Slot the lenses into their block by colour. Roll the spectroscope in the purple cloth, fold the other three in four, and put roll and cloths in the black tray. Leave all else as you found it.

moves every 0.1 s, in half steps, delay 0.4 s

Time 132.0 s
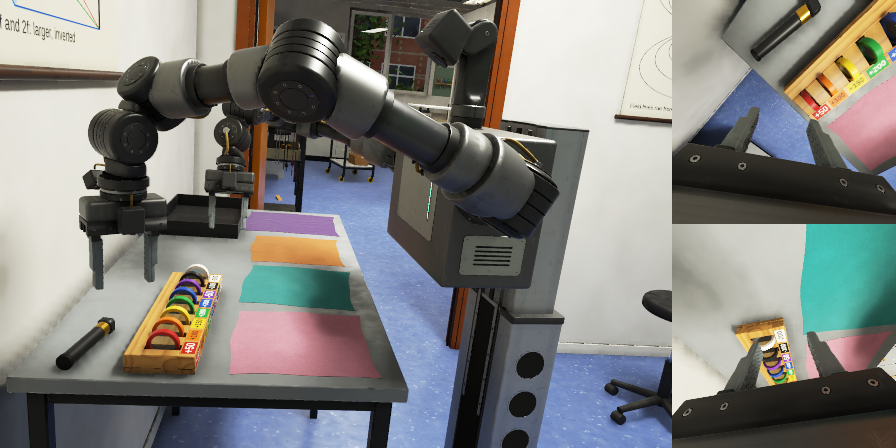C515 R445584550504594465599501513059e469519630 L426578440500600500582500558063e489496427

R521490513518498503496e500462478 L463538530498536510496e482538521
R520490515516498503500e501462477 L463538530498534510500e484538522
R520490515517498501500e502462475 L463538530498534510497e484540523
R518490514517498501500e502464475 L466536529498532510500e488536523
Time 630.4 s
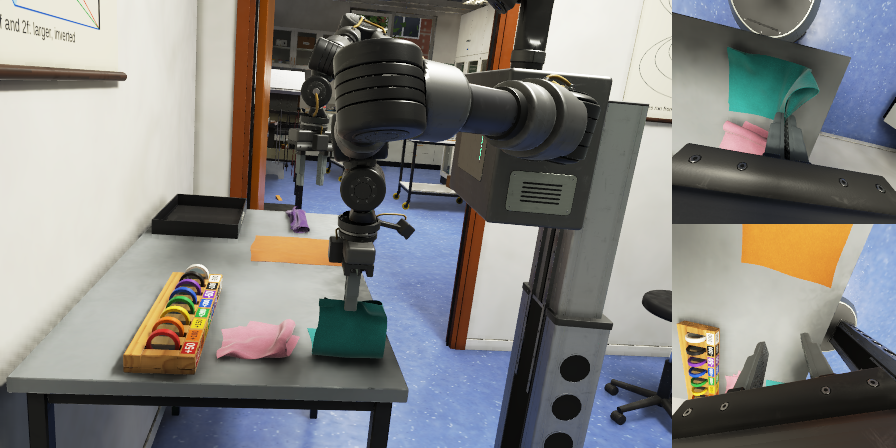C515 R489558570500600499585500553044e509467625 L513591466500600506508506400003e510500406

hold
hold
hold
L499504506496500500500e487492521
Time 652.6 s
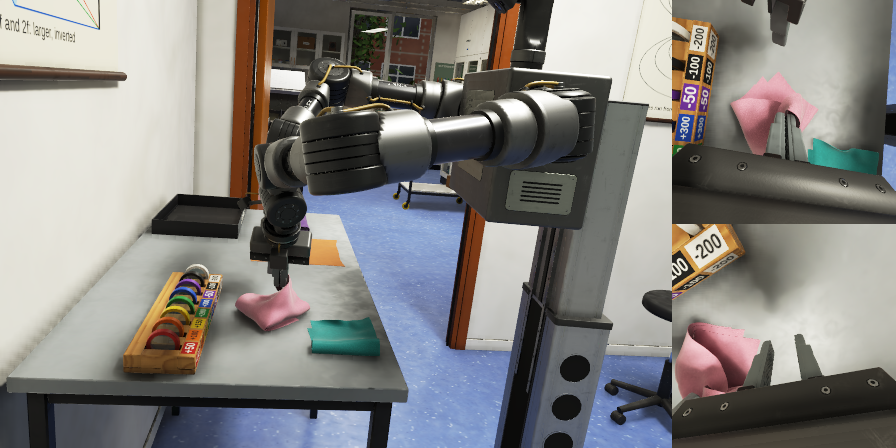C515 R474603538500600500514500599029e495498585 L480597505499588547600502500001e504519417

R504504486499470502503 L501498498511500500500
R504504486499470502500 L500498500513500501500
R504502486500470500500 L502500501513500501500
R504502486500470500500e501510494 L501500498511500500500
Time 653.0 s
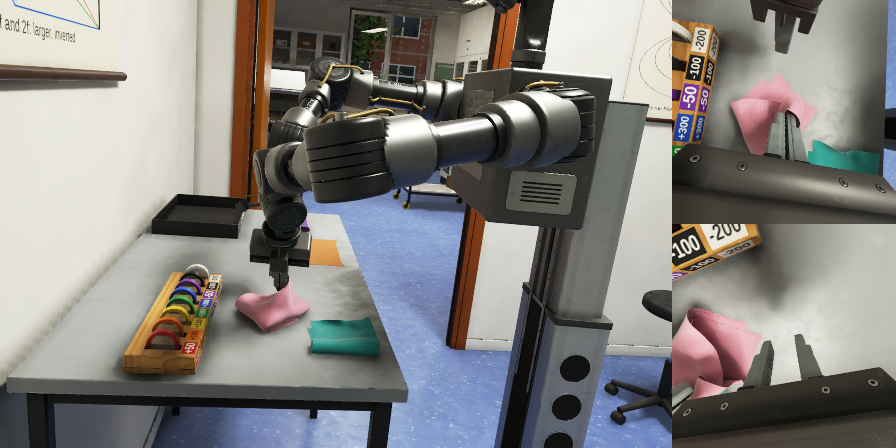C515 R474604536500600500498500600029e495498582 L480598505498585552600502500001e506521415

R504504484500470500500 L501500498511500500500e510506487
R504504486500472500500 L500500500511500500500
R504502486498472499500 L500498500511498500500
R506504485498470499500e501508492 L502500501511498500500
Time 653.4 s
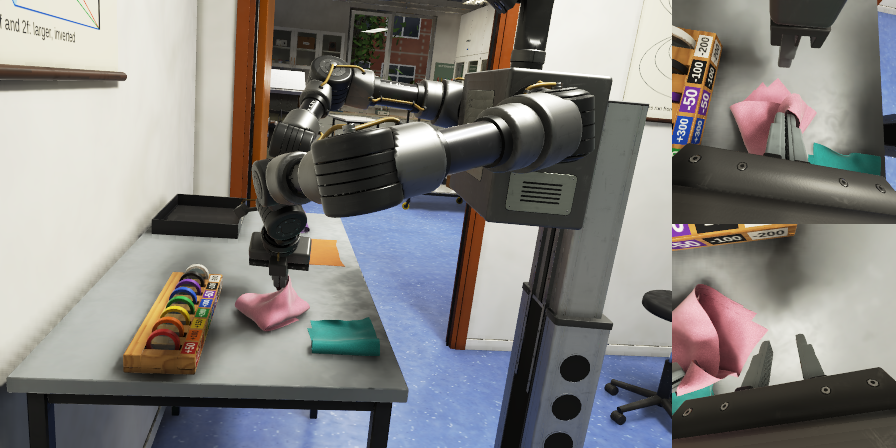C515 R475605533500600500476500597032e495498579 L480597505498581559600502501001e509524410

R504504484500470500500e501514494 L500500500511500500500
R505510483500472500500e501518487 L498500499511500500500
R504514480500472500500e500516485 L498498499511500500500
R508518477500470500500e502522481 L500498500511500500500
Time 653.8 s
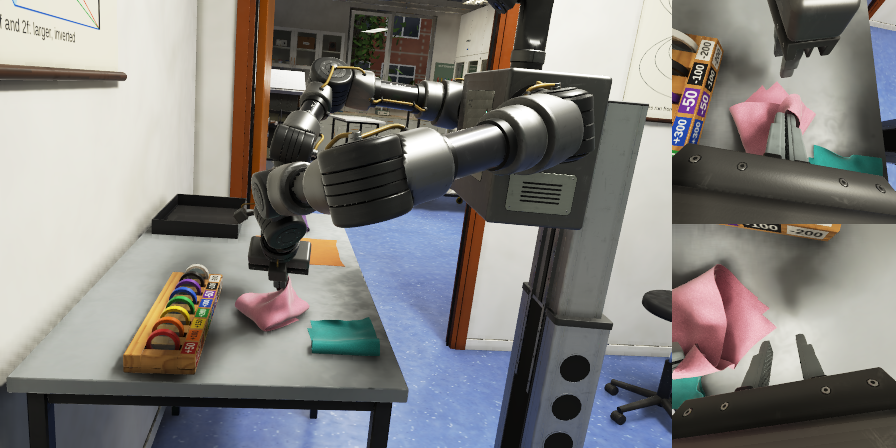C515 R476605530500600500455500589032e495499576 L480597504498576565600502501001e511526407

R508520475500472500500e503522477 L503502499510500502500
R508518477500476500500e503518477 L501500498510500502500
R505514483500480500500e503516484 L500500500509500499500
R504510491500488500500e499514491
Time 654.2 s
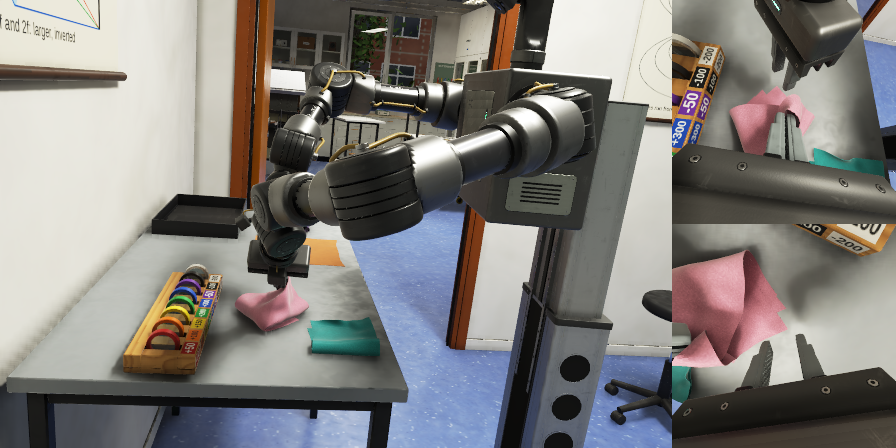C515 R477607526500600499436500577032e496502574 L480597504498570571600502501001e514528405

hold
hold
L502500501
hold
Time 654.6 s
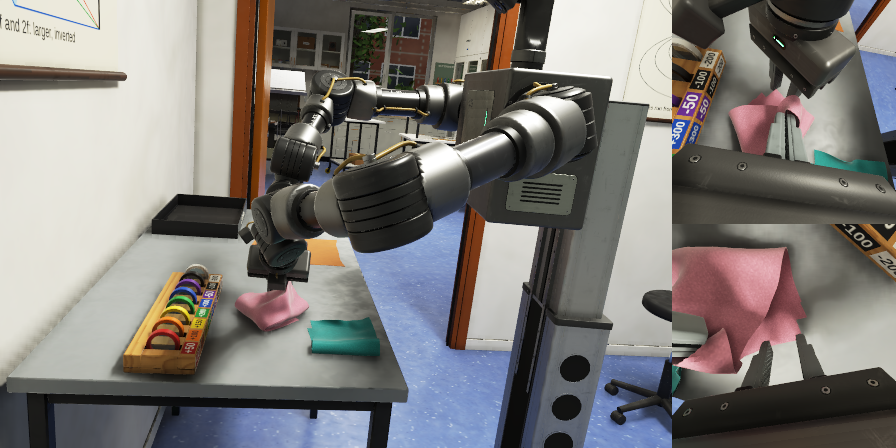C515 R478611521500600500423500564032e497506569 L480597504498565576600502501001e516531403

hold
hold
R497502501
R498504499
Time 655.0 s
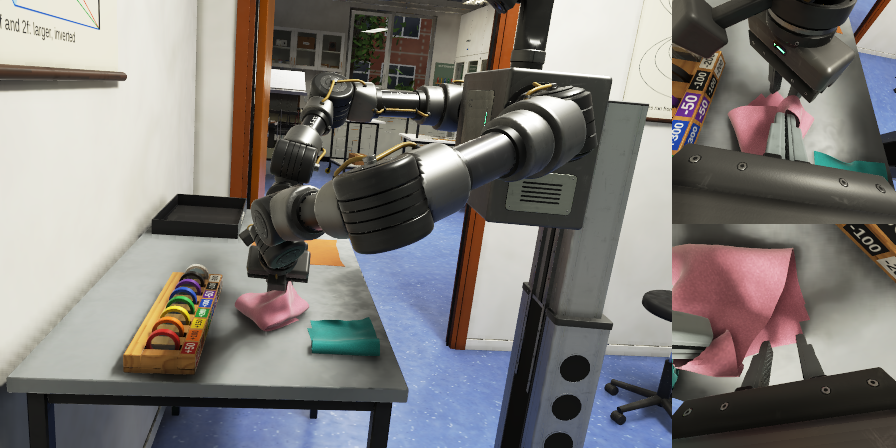C515 R478612521500600500422500562032e497507569 L480597504498565576600502501001e516531403

R499508497
R499510497502502501500
R498508499
R498506499
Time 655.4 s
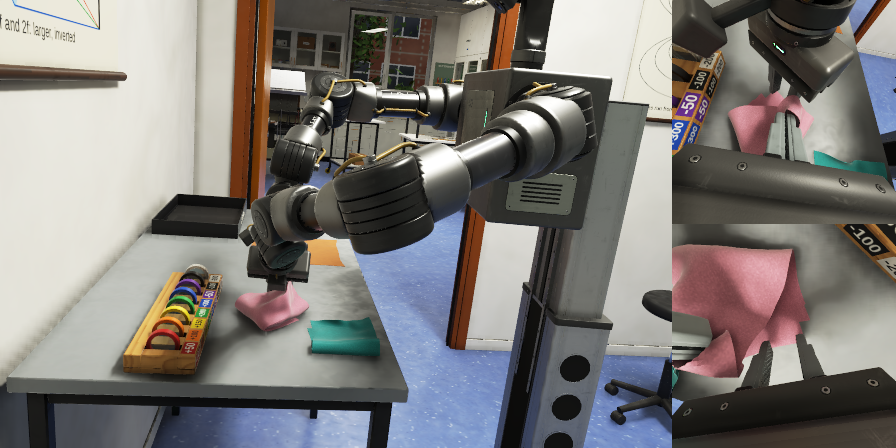C515 R478612521500600500422500563032e497507569 L480597504498565576600502501001e516531403

hold
hold
hold
R500502500
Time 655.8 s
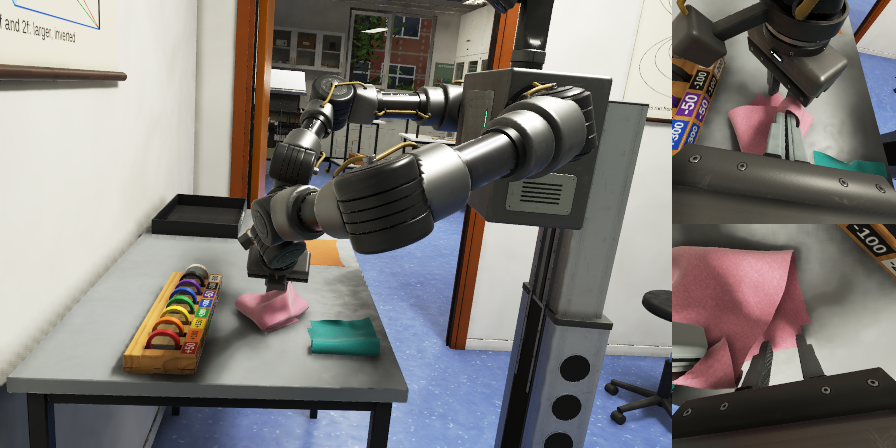C515 R478614521500600500422500563032e497509567 L480597504498565576600502501001e516531403

R500508500
R500510500
R500508500
R502508501
hold
